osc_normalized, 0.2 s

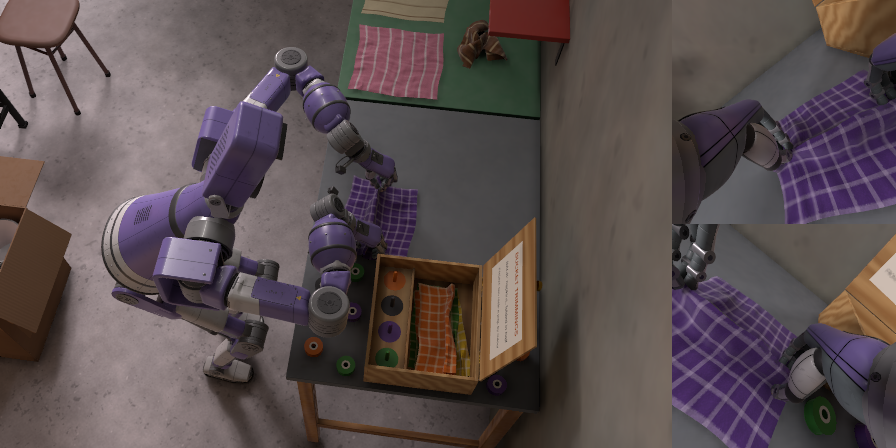R 465 70 797, 0 0 -100, 100 0 0, 31, tips 15 24 124, 21 70 125, 4 70 125, -13 71 122. L 479 246 834, 0 0 -100, -100 0 0, 0, tips 15 -41 123, 22 -53 126, 4 -59 124, -12 -52 122. Base. Camera 524 -868 2583, -7 49 -87, 99 14 -1

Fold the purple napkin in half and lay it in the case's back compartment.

[0.000, 0.000, 0.000, 0.000, 0.000, 0.000, 0.51, 0.001, 0.014, 0.000, 0.000, -0.015, 0.000, 0.000, -0.019, 0.000, 0.000, -0.020, 0.000, 0.000, 0.000, 0.000, 0.000, 0.000, 0.000, 1.00, 0.000, 0.000, 0.000, 0.000, 0.000, 0.000, 0.000, 0.000, 0.000, 0.000, 0.000, 0.000, 0.000, 0.000, 0.000]
